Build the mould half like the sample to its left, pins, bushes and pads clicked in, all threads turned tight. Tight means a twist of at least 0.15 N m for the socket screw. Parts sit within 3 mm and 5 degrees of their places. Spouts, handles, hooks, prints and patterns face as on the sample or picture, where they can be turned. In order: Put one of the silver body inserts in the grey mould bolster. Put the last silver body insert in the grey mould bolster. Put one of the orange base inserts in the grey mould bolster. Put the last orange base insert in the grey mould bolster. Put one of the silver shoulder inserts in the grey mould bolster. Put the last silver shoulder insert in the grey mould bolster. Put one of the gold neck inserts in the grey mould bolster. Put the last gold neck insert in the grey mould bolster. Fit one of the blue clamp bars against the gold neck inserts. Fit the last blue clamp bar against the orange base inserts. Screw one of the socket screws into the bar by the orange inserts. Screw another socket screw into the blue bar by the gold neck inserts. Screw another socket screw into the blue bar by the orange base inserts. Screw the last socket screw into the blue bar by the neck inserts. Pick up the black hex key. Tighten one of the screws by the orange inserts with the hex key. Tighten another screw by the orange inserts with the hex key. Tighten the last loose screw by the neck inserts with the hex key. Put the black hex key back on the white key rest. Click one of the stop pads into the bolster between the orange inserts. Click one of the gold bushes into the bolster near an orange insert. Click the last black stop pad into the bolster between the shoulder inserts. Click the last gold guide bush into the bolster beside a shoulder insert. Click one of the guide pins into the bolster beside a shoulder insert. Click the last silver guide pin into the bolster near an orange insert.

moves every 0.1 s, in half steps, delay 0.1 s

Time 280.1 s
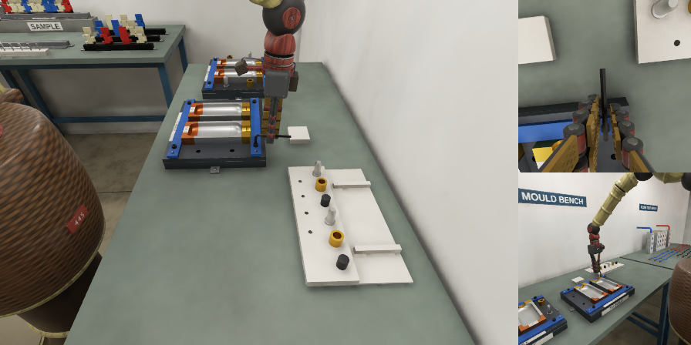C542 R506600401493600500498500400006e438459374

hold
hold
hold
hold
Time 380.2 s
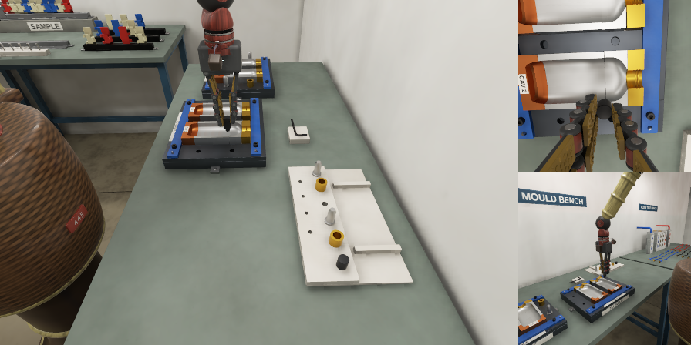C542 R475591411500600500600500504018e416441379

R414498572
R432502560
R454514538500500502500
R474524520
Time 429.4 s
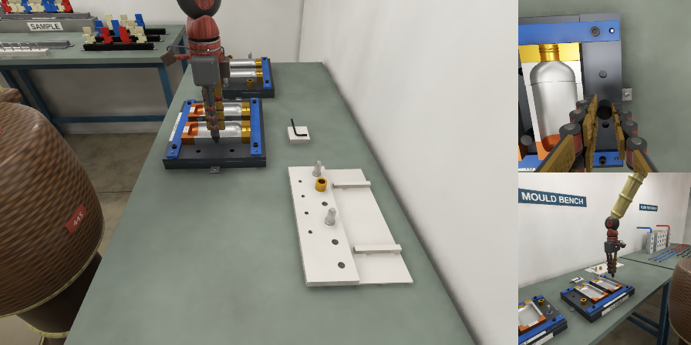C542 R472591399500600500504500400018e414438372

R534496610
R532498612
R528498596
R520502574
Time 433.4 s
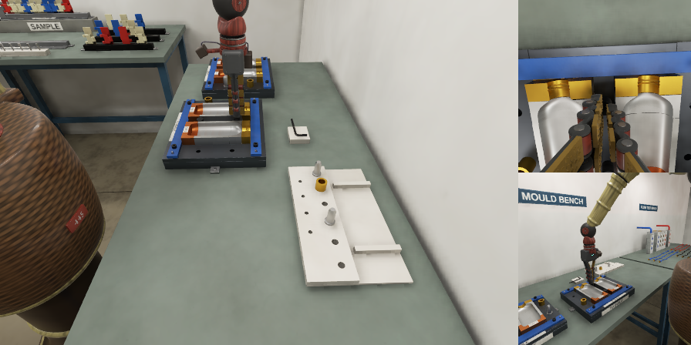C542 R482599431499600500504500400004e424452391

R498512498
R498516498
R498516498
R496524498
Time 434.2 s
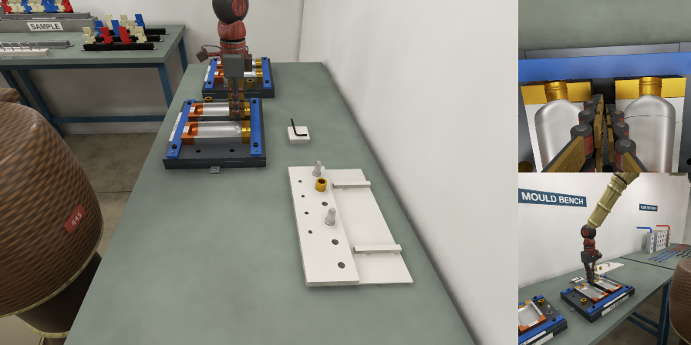C542 R482601431500600500504500400002e425455392

R496526498500500500510
R496514498
R496504498
R496496498
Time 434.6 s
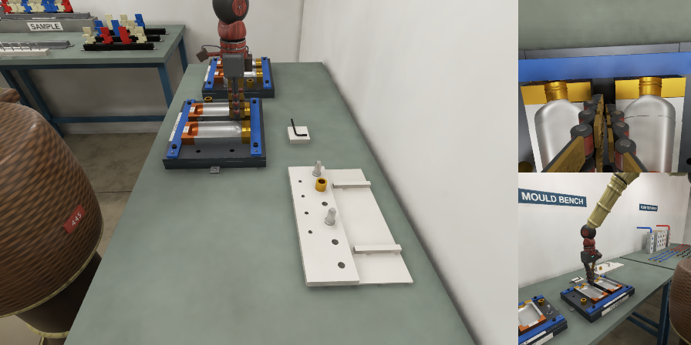C542 R482601431499600500504500400002e425454392

R496488498
R496488496
hold
hold
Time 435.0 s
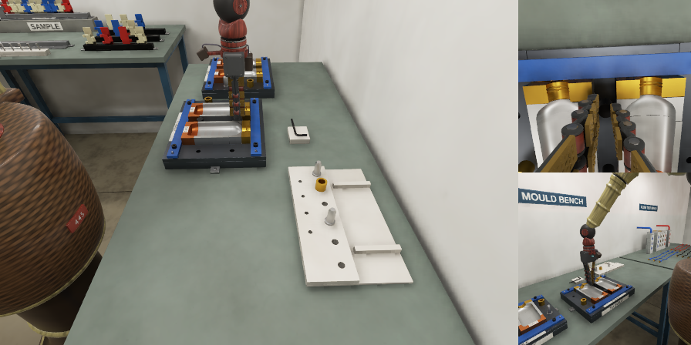C542 R482601431499600500504500400016e424453391

hold
hold
hold
R500486498
R502474494500496500521
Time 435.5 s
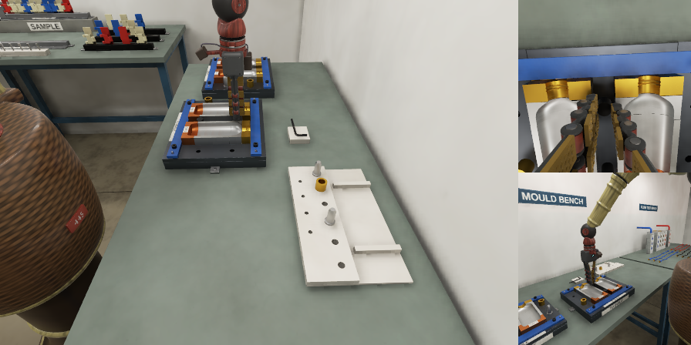C542 R482600431499600500504500400016e424452391

R512468482500488500500
R526472464500476500500
R546482442500460500500
R564492424502446500500
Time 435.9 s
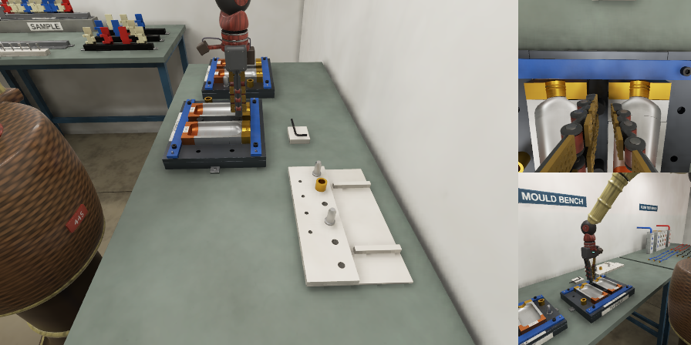C542 R486595426499600500516500401017e425450386

R576500410502436500500
R582498402500430500500
R584498400500428498500
R584496400500428498500
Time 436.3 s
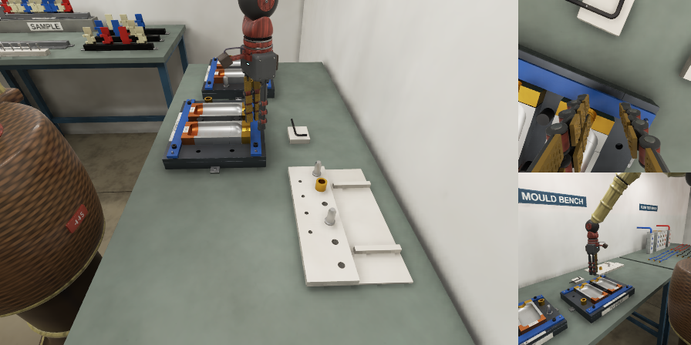C542 R502595408499600501558501418037e433453376

R582496400500428498500
R584496400500426498500
R584498400500426498500
R584500402500430498500
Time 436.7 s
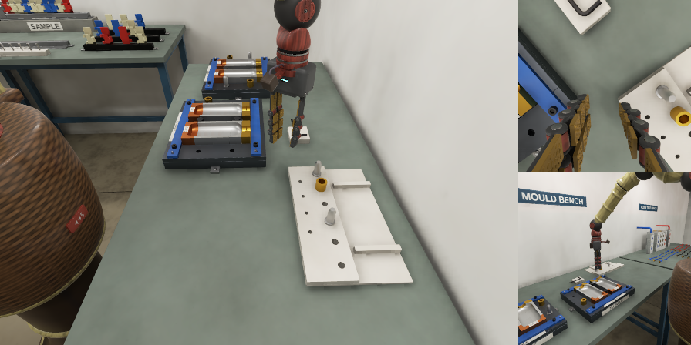C542 R520595387499600501591502458037e443459366

R572504412500438498500
R560510428500448498500
R538514452498464498500
R522514472498478496500
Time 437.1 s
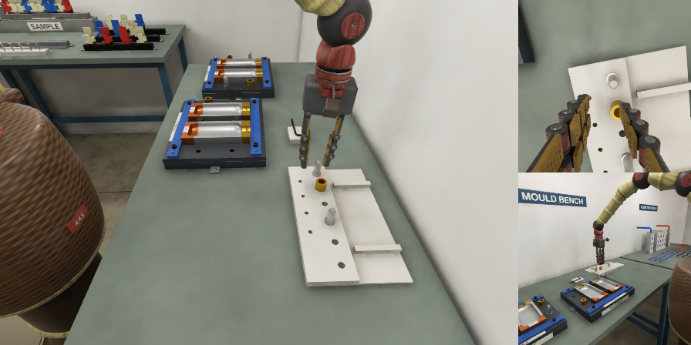C542 R534597370498600501600502497037e450467358

R508508488
R500500494500496498500
hold
hold
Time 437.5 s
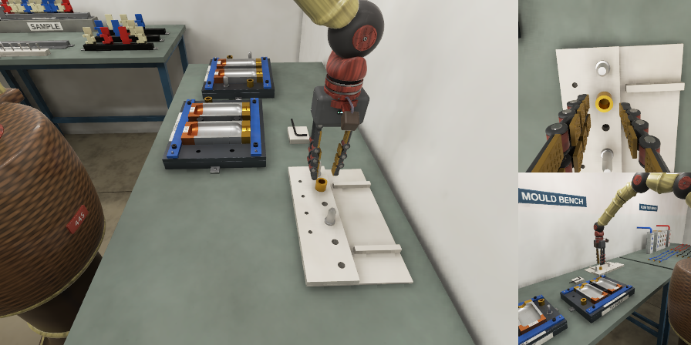C542 R536599368500600500600500504037e451468357

hold
R498502500
R498506500
R496518498
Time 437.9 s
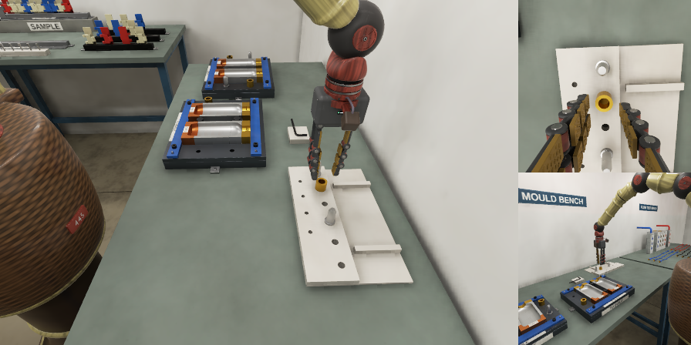C542 R536600368500600500600500504037e451468357

R498528498
R496538498
R498540498
R498530498
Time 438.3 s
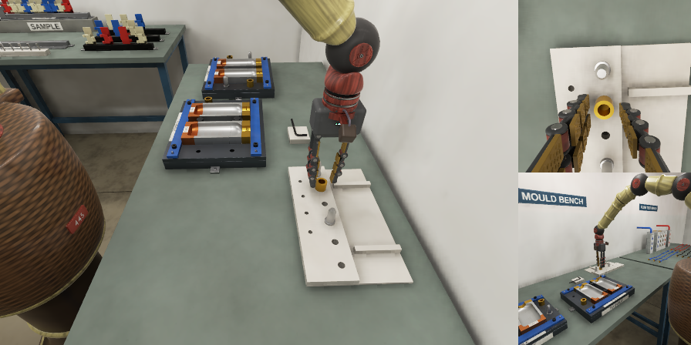C542 R536606368499600500600501504037e453472358

R498518498
hold
hold
hold
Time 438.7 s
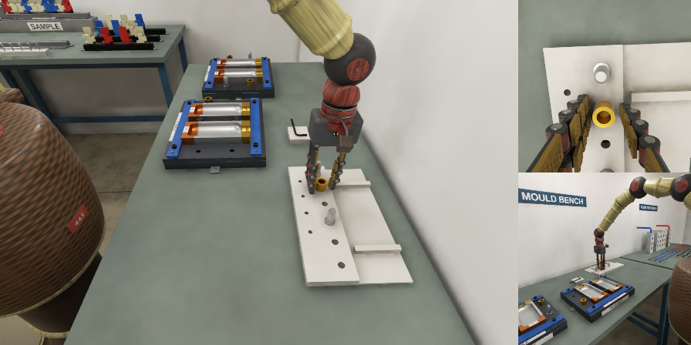C542 R536610368500600500600500504037e454475358

R496496500500500500463
hold
hold
hold
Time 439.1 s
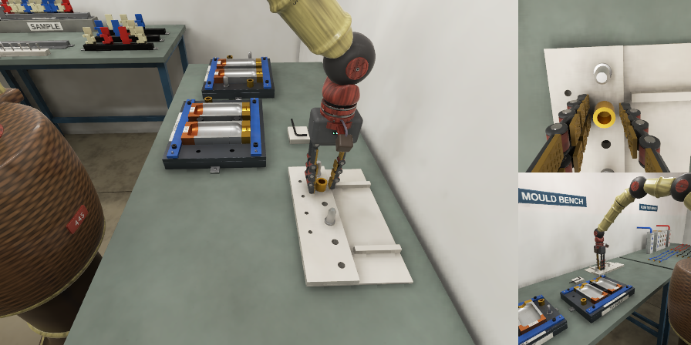C542 R536610368499600500600500504037e454475358

hold
hold
hold
R498496498
hold
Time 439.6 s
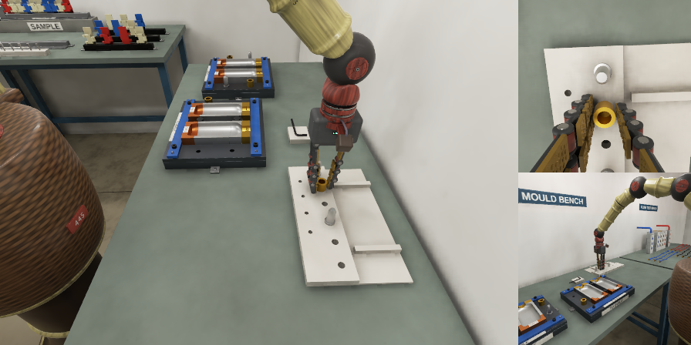C542 R536610368499600500600500504025e454475358

hold
hold
hold
hold
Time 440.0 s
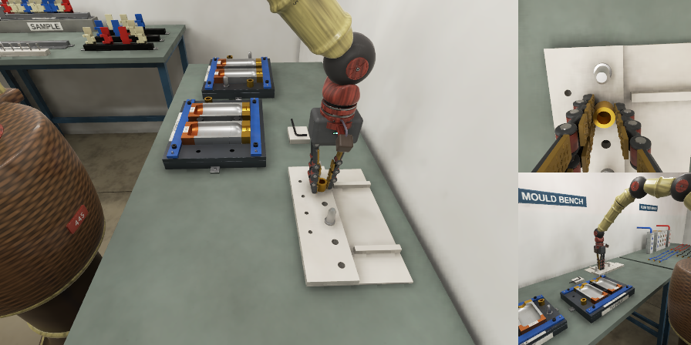C542 R536610368499600500600501504024e454475358

hold
R498490498
R498484498
R498470498
R496456498
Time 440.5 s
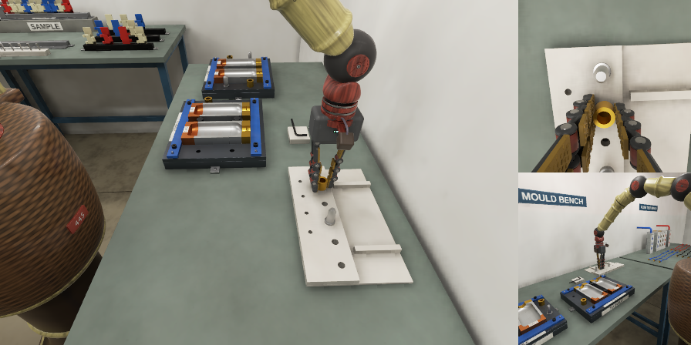C542 R536608368500600500600500504024e453473358

R494440500
R490434502
R470442514
R446458526
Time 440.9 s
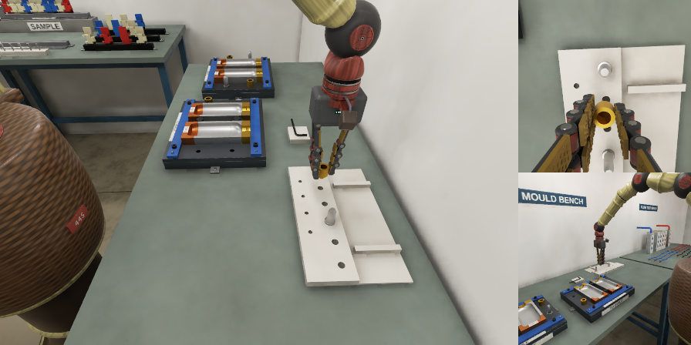C542 R534596369500600500600500504024e449465358

R414478544
R394488556
R378496564
R374496566
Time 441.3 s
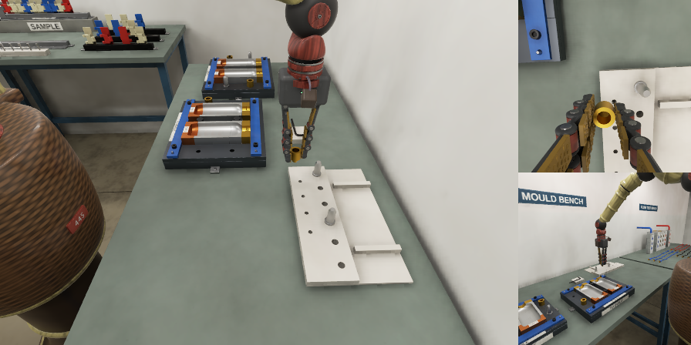C542 R514594381501600500600499504024e437454364

R372496564
R376496562
R392498556
R410502546
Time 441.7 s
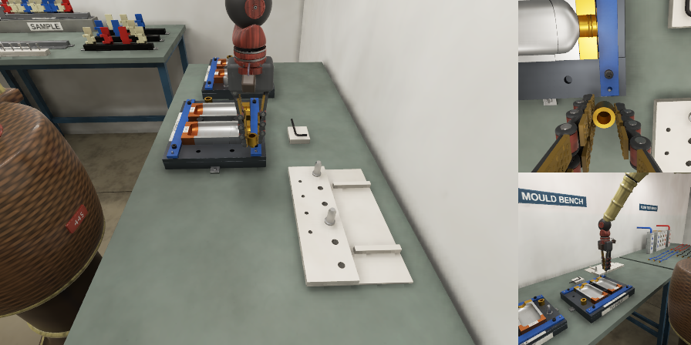C542 R490594394501600500600499504024e424445370

R442514530
R466526516
R486530506
R494522500
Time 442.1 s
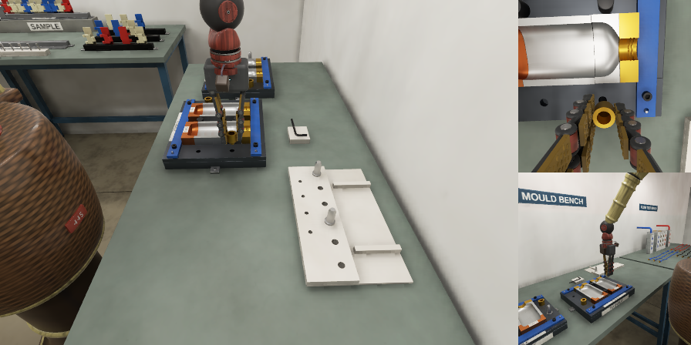C542 R481598398500600500600500504024e422445373

R498510498
hold
hold
hold
